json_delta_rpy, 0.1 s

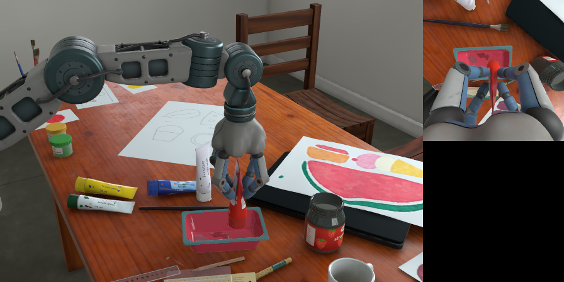R -25 -645 137, 0 0 -100, -94 -33 0, 30, tips 0 -26 156, 23 0 156, 0 23 156, -25 0 156. Camera -757 -203 686, 79 -41 -46, -47 -88 -1

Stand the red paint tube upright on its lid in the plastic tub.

{"arm": {"position": {"x": 0.1, "y": -0.1, "z": -10.8}, "grip": 0.09}}
